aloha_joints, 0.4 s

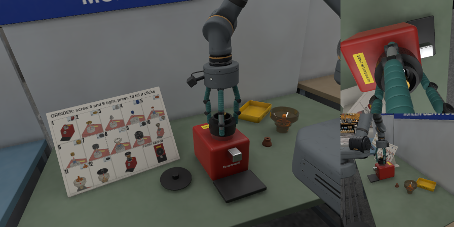R joints 19 -67 27 118 -10 41 95, 422 187 183, -1 0 -100, -85 -53 1, 82. Torso joints 834. Base. Camera -139 465 542, 88 -18 -44, -25 -96 -12
[0.330, -1.161, 0.477, 2.063, -0.170, 0.713, 1.652, 0.64, 0.834, 0.000, 0.000, 0.000]

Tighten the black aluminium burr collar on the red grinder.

[0.320, -1.157, 0.477, 2.063, -0.176, 0.705, 1.786, 0.60, 0.834, 0.000, 0.000, 0.000]
